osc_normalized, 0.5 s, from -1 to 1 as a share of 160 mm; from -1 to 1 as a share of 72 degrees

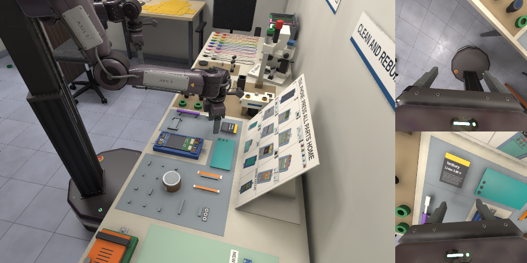R 487 -286 48, -1 1 -100, -12 -99 -1, 70. L 269 149 163, 0 0 -100, 0 -100 0, 110. Base. Camera 200 -932 652, 24 70 -68, 95 -30 2

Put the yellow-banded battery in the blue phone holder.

[0.420, 0.017, -0.086, 0.002, 0.003, -0.314, -0.28, 0.001, 0.002, 0.000, 0.000, 0.000, 0.000, -1.00, 0.000, 0.000, 0.000]
